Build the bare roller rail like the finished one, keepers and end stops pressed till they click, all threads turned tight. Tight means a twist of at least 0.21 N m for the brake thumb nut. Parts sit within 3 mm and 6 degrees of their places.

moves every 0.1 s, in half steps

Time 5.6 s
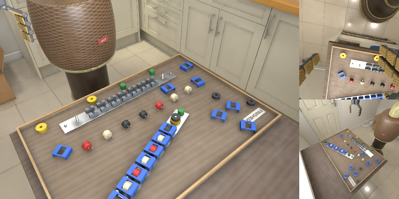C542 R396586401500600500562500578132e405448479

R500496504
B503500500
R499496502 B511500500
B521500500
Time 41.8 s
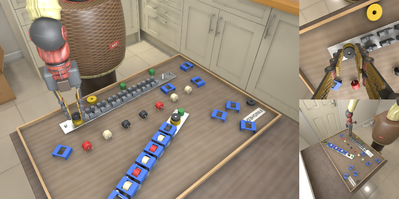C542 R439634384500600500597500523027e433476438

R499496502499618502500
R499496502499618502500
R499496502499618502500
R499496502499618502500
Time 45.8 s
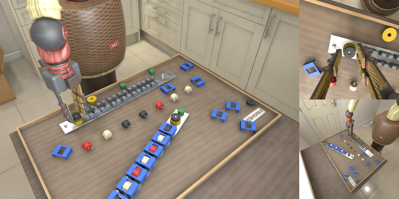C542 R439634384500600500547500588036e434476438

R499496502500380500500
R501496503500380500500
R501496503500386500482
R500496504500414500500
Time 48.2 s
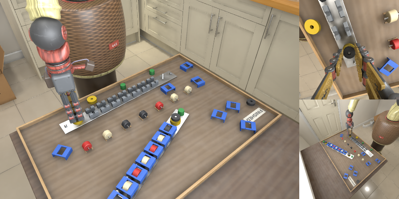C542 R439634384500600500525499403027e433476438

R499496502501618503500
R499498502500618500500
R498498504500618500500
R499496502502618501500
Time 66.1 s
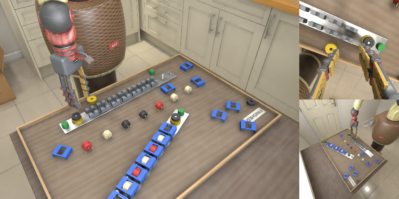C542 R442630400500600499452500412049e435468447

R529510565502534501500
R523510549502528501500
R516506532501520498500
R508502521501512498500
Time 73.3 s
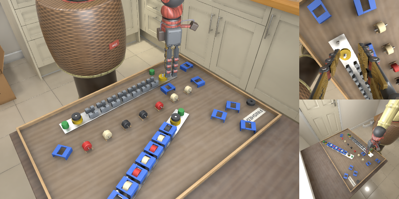C542 R521630439500600500522500402044e480469472

R582496457500492500500
R597496451501492498500
R605494448501492498500
R605494446499492497500
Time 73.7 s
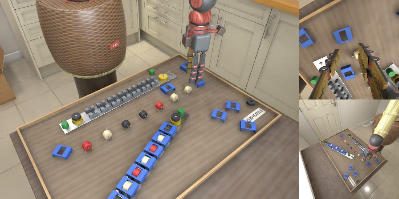C542 R543630428499600500528501404044e489477468

R604494445499492497500
R605496448498492499500
R605496448498492499500
R605498446499492497500
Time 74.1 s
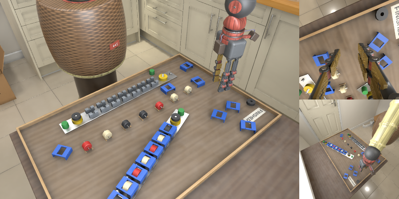C542 R566630416499600500534501406044e500489463

R600500448499492497500
R589504453499492497500
R573506464499494497500
R553508472499494497500
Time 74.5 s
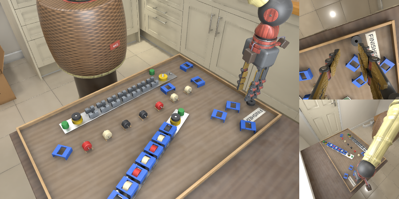C542 R585631407499600501539501408044e510506459

R535506481
R519504489
R507500494
hold
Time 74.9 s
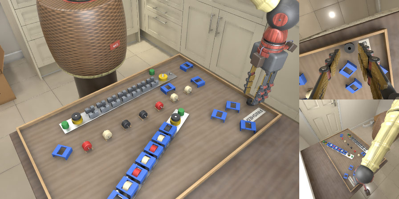C542 R589633405499600500540500408044e512513457

R498496499
hold
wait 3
R496494500
hold
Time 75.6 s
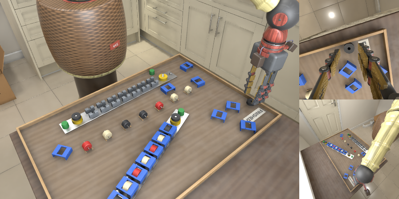C542 R589633404500600500540500408044e512513457

R496494498
hold
hold
R496508503
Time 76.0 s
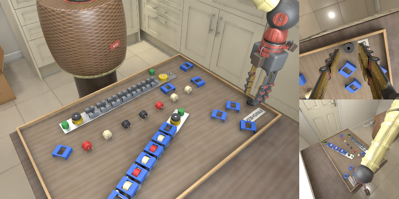C542 R589633404500600500540500408044e512513457

R496520503
R495524502
R496516500501500498474
R496510500
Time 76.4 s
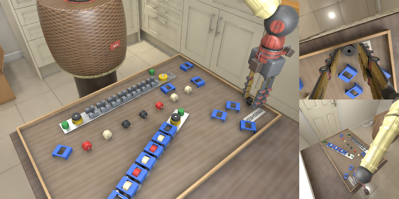C542 R589638405500600500540500408044e513516457

R496506500
hold
hold
hold
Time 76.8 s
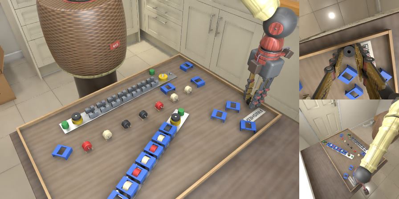C542 R589639405500600500540500408029e513517457

R497496501
hold
hold
R497480501
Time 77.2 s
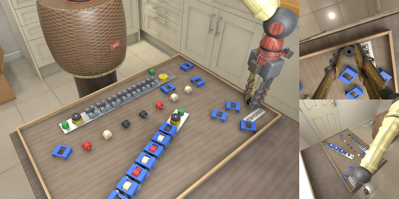C542 R589639405500600500540500408028e513517457

R495462502500496500500
R487454505500480500500
R472462511500460500500
R458472518500436500500
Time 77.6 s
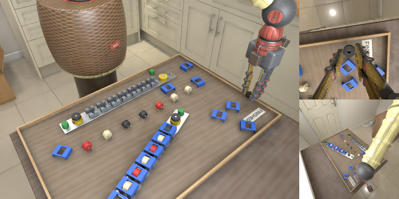C542 R586631406501600500558500419028e511509458

R446480525500416500500
R434486533502400501500
R427490536502390501500
R422494538502386501500
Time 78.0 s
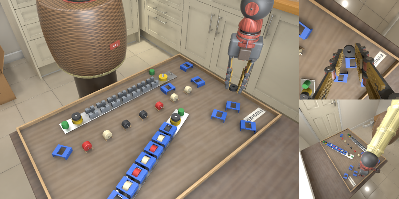C542 R574629412501600500596499472028e504495461

R422496538499384502500
R423496536500384500500
R423496536502384501500
R423496536502384501500
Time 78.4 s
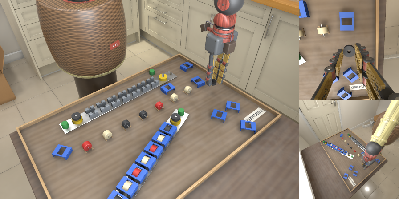C542 R556629421501600500577499564028e497485465

R425496537499384502500
R425496537499384502500
R425496537502384501500
R423498536502384501500
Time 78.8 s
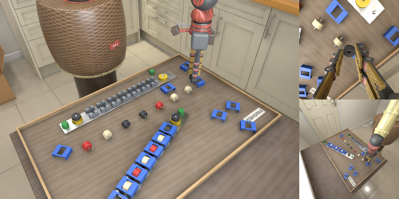C542 R540629430501600500501500600028e489476468

R423498536500384500500
R422498538500384500500
R425498537502386501500
R431500534501392503500
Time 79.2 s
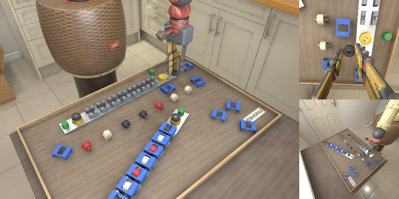C542 R524629438501600500425500566028e482470471

R440502529500402500500
R454504522500420500500
R464502516502438501500
R478500509502460501500
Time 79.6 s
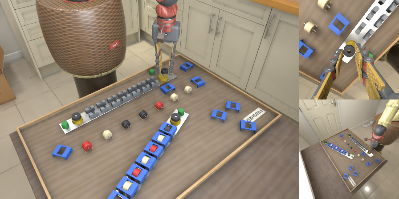C542 R515630442500600500401500517028e478468473

R486498507500480500500
R491498505500492500500
hold
hold
hold
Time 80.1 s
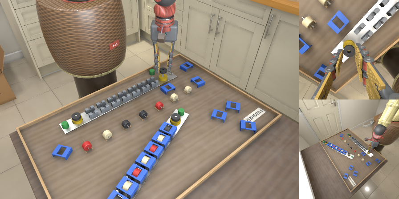C542 R513630443500600501401500511028e477468473

hold
R498502499498492499500
R496508500498484499500
R496510500
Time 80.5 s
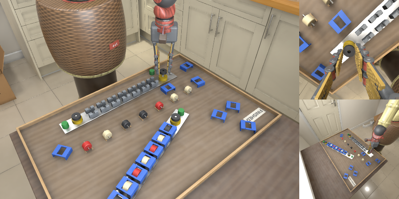C542 R513632443500600500400500504028e478468473

R496506500
R497508501
R497504501
R497500501
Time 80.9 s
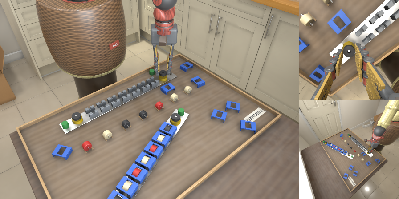C542 R513633443500600500400500504028e478470472

hold
hold
R500500500500530500500
R500502500500566500500
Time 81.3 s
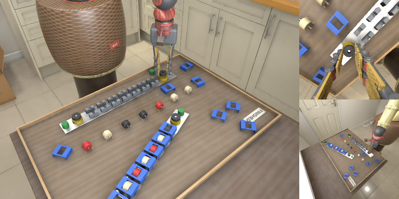C542 R513633443500600500402500520028e479470472

R500504500500592500500
R503504499500606500500
R503504499500612500500
R504504497500614500500
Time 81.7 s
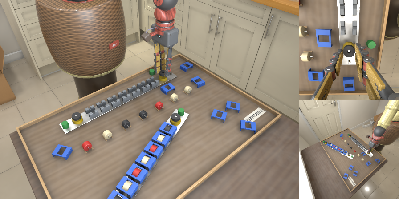C542 R514634442500600500444500583028e479470472

R502504496500614500500
R502504496500614500500
R502504496500616500500
R501504494500616500500
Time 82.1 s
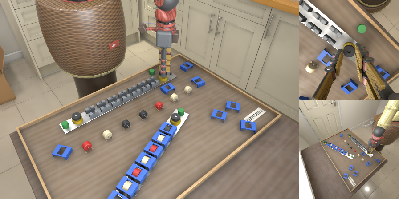C542 R514634442499600500526500597028e479470471

R501504494498614499500
R501504494498614499500
R500504496498614499500
R498504495496616498500
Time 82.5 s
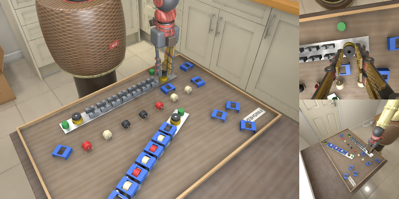C542 R513634441500600501589500545028e479471470

R498504495496616498500
R498504495497614501500
R498504495497614501500
R495504496497616501500
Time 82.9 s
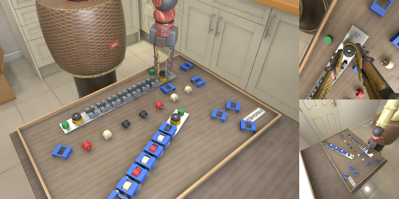C542 R513634441500600501593501462028e479471470

R495502496498616499500
R495502497497614501500
R496502498497614501500
R496502498497616501500
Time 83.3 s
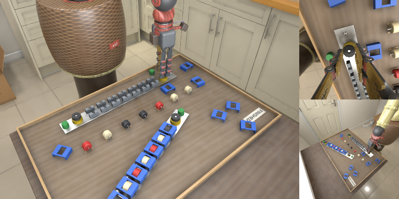C542 R512634442500600500532500405028e478470470

R496500498498616499500
R496498500497610501500
R496498498497584501500
R496498498498552499500
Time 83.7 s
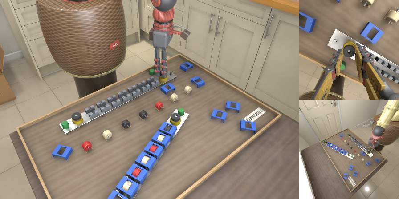C542 R512634442500600500464500407028e478470471

R496498498498526499500
hold
hold
R496498498499506502510
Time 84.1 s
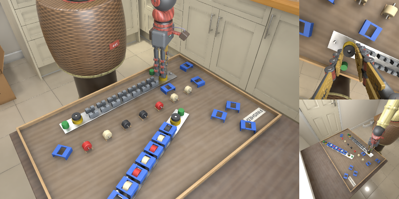C542 R512634442500600500457501409028e478470471

R496498498499512502508
hold
R496498498498498499500
R500496496498468499500
